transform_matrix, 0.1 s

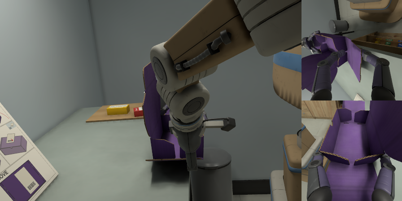R 403 -75 44, -15 83 -54, 98 18 0, 126, tips 0 -78 144, 0 81 144. L 309 216 68, 11 -66 -74, -13 73 -67, 35, tips 0 27 146, 0 -24 146. Base. Camera 175 809 344, 34 -91 -24, -94 -32 -11
right matrix: -0.098 0.984 -0.147 0.403 0.527 0.176 0.831 -0.075 0.844 0.004 -0.536 0.044; gripper: 0.126; thumb: 0.000 -0.078 0.144; index: 0.000 0.081 0.144
left matrix: -0.986 -0.126 0.112 0.309 -0.169 0.732 -0.660 0.216 0.001 -0.669 -0.743 0.068; gripper: 0.035; thumb: 0.000 0.027 0.146; index: 0.000 -0.024 0.146
base: 0.000 0.000 0.000

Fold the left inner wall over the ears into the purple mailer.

right matrix: -0.096 0.984 -0.147 0.403 0.526 0.176 0.832 -0.075 0.845 0.003 -0.535 0.043; thumb: 0.000 -0.074 0.146; index: 0.000 0.076 0.146
left matrix: -0.986 -0.125 0.111 0.313 -0.167 0.732 -0.661 0.204 0.002 -0.670 -0.742 0.086; gripper: 0.039; thumb: 0.000 0.029 0.146; index: 0.000 -0.028 0.147
